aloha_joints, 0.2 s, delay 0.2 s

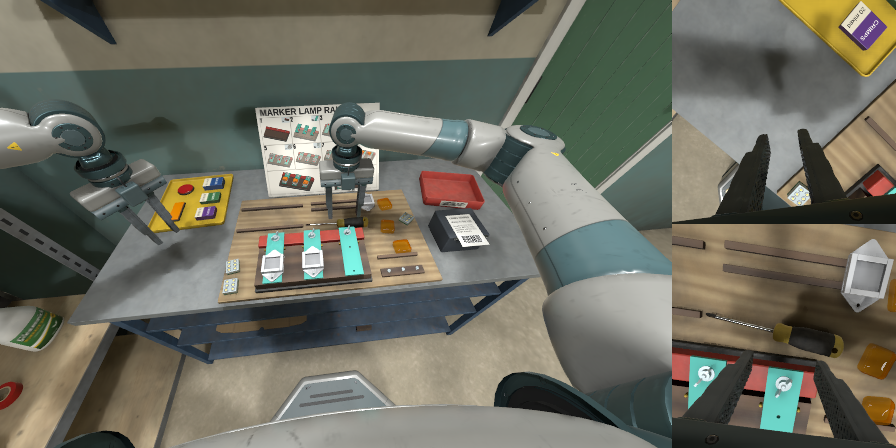R joints 85 27 -84 103 86 -95 76, 584 -82 99, 0 0 -100, 0 -100 0, 71. L joints 116 62 -117 117 -81 82 -77, 517 369 148, 0 0 -100, 78 -62 0, 33. Torso joints 632. Base. Camera 133 -7 574, 65 -7 -76, -11 -99 0
[2.032, 1.089, -2.047, 2.039, -1.414, 1.423, -1.351, 0.26, 1.479, 0.463, -1.464, 1.792, 1.506, -1.650, 1.326, 0.55, 0.632, 0.000, 0.000, 0.000]

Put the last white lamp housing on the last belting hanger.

[2.033, 1.089, -2.046, 2.038, -1.413, 1.424, -1.352, 0.26, 1.499, 0.509, -1.473, 1.534, 1.499, -1.627, 1.026, 0.55, 0.631, 0.000, 0.000, 0.000]
